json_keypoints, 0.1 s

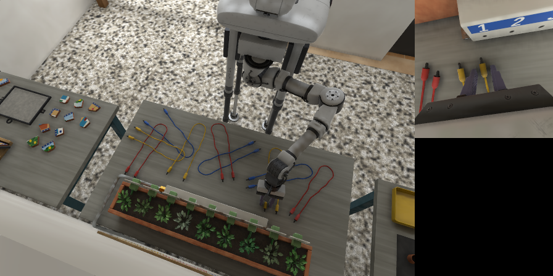R 772 210 18, 40 5 -92, 9 -100 -1, 30. Base. Camera 1095 82 1169, -43 -18 -89, -33 94 -3
{"arm": {"points": [724.0, 204.3, 128.1, 769.6, 234.7, 18.5, 774.1, 185.0, 17.9]}, "base": [0.0, 0.0, 0.000]}

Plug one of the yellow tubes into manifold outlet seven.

{"arm": {"points": [724.5, 204.4, 128.1, 771.4, 219.9, 18.3, 773.2, 200.0, 18.1]}, "base": [-0.2, 0.2, 0.000]}
